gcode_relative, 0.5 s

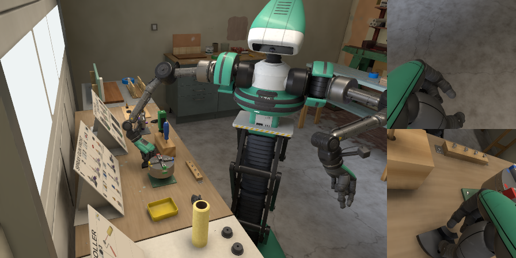R 212 -537 28, 0 -1 -100, -7 100 -1, 11, tips 15 28 124, 15 65 125, 6 43 74, -10 40 66, -22 39 60. L 461 326 243, 44 17 -88, 77 -57 28, 13, tips 15 -27 124, 15 -66 125, 7 -44 74, -10 -40 66, -22 -39 60. Base. Camera 1266 99 832, -84 -31 -45, -36 93 3

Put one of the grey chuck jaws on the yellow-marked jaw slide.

T1 G91 G1 X-0.8 Y0.8 Z-0.4 A0.4 B0.4 C0.5 S3.5
T1 M100 (thumb) -0.1 5.3 -0.4
T1 M100 (index) -0.4 -6.4 -0.3
T2 G91 G1 X0.0 Y0.0 Z0.0 A0.0 B0.0 C0.0 S12.9
